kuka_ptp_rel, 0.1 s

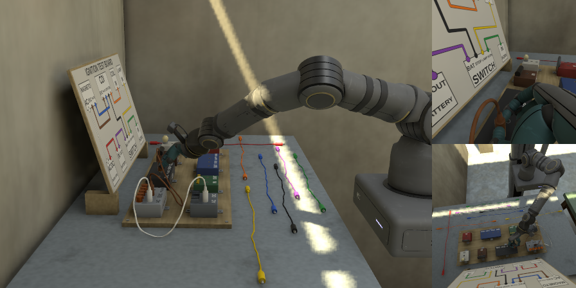R joints -19 68 -51 81 6 3 112, 664 -222 73, 72 -1 -69, -1 -100 1, 3, tips 15 27 90, 16 48 92, 6 38 53. Torso joints 521. Base. Camera 500 1036 470, 1 -97 -26, -100 -1 1

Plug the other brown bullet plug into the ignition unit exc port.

PTP_REL {A1 0.00, A2 0.25, A3 -0.02, A4 -0.07, A5 0.12, A6 -0.09, A7 0.07}
GRIP(0.0)
